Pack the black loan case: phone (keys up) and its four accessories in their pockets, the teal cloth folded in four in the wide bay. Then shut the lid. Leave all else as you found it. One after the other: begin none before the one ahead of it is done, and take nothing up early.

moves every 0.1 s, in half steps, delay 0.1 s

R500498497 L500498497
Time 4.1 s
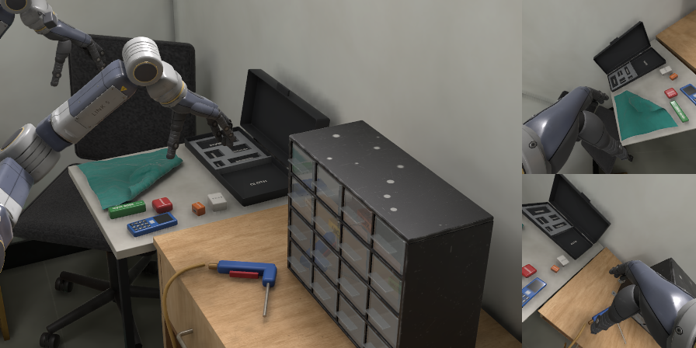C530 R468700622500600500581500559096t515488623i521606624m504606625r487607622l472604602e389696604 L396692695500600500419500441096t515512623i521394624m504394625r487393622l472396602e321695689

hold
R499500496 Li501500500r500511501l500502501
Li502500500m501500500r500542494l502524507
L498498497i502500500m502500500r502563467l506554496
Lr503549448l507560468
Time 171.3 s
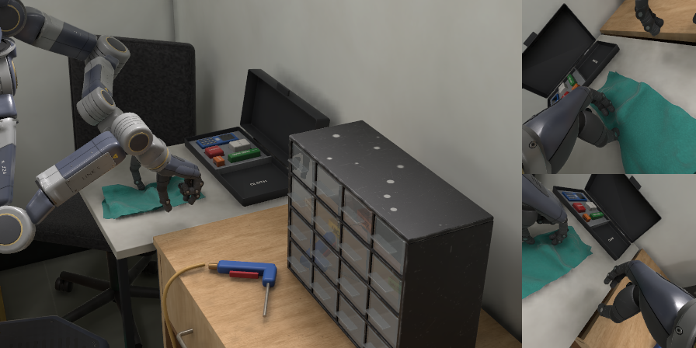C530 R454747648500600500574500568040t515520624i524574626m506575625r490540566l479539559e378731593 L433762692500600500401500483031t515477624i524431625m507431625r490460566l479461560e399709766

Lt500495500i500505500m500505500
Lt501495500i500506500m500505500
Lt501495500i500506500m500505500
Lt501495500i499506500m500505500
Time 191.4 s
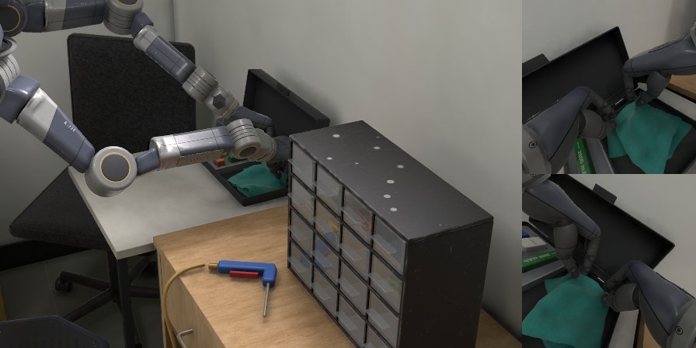C530 R511754697508594532571472565000t515537626i525551626m506551627r490543556l478542551e423715622 L501753713518595474403512479000t515461624i524450625m506450625r490457556l478458551e411677768

R494504502492510499500 L496504498508494536500e522494448
R494502502492510499500 L495504496506496533500
R494502502493510497500 L497504495505496528500
R494502502493508497500 L496504498505498521500
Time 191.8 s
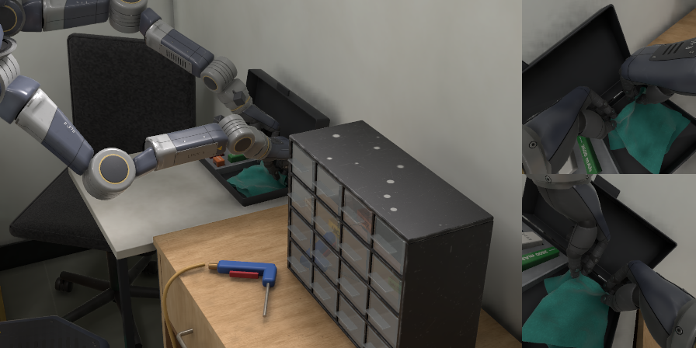C530 R510755697512596526575475561000t515537626i525550626m506551627r490543556l478542551e422716621 L501754712494598480404489475000t515461624i524450625m506450625r490457556l478458551e416674758

R496500501494506499500 L494502499503498515500
hold
R496500501499502498500 L496500501501500502500
hold
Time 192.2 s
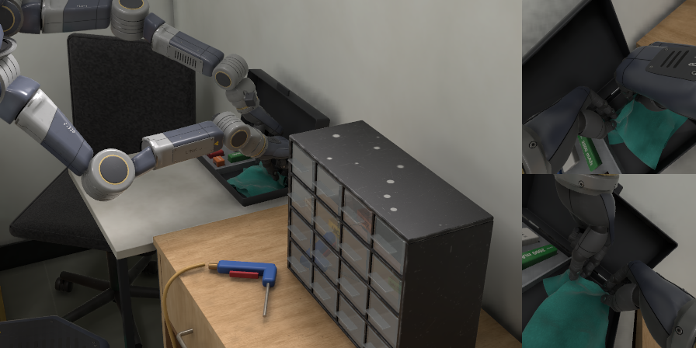C530 R510756697514597522578476558000t515537626i525550626m506551627r490543556l478542551e422716621 L500755712483597482406478473000t515461624i524450625m506450625r490457556l478458551e417676752

hold
L498498501500500500500
hold
hold
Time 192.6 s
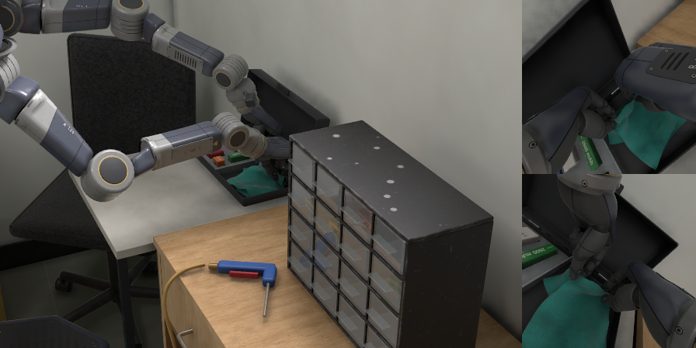C530 R510756697514597521578476557000t515537626i525550626m506551627r490543556l478542551e422716621 L500755712482597482406478473000t515461624i524450625m506450625r490457556l478458551e417676751

R494490499 L494490499
R489482495498500501500 L491480497500498500500
R485472493e504490488 L488470496
R483466493498500504500 L484466494500498503500
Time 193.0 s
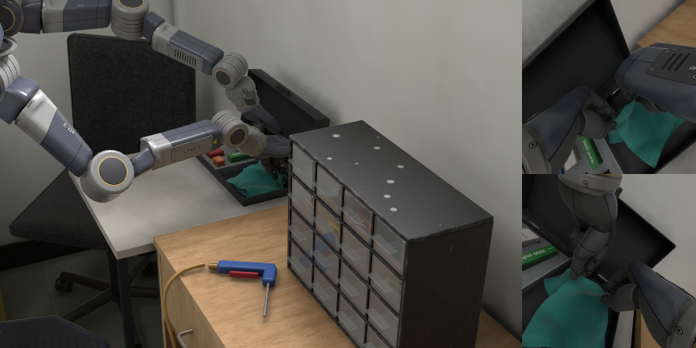C530 R509755696514597521578476558000t515537626i525550626m506551627r490543556l478542551e421716620 L499753712482597482406478472000t515461624i524450625m506450625r490457556l478458551e417675752

R480464492 L484464494
R480464492498502504500 L484464494498498501500
R480464492 L481462494498498501500
R479464490497500502500e503498498 L479464490500498503500e499472506
